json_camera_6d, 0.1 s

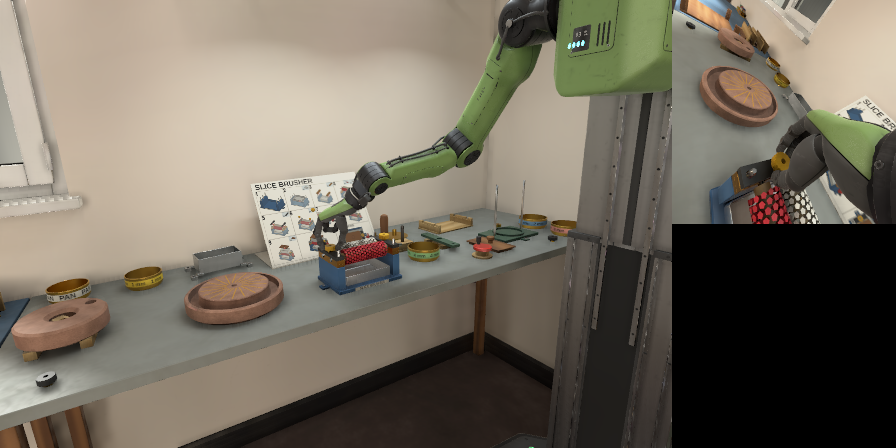R -14 59 1054, -3 94 34, -95 -13 27, 26, tips 15 27 124, 24 68 126, 7 68 126, -10 40 66. Base. Camera 438, -5 -97 -25
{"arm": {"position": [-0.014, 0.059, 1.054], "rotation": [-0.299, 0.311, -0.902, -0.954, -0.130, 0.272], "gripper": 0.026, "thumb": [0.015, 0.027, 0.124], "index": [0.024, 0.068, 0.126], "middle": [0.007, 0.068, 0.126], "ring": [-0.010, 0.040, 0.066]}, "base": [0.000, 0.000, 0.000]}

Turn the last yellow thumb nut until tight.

{"arm": {"position": [-0.013, 0.059, 1.054], "rotation": [-0.301, 0.311, -0.902, -0.953, -0.129, 0.273], "gripper": 0.008, "thumb": [0.017, 0.049, 0.117], "index": [0.022, 0.054, 0.121], "middle": [0.006, 0.056, 0.121], "ring": [-0.010, 0.040, 0.063]}, "base": [0.000, 0.000, 0.000]}
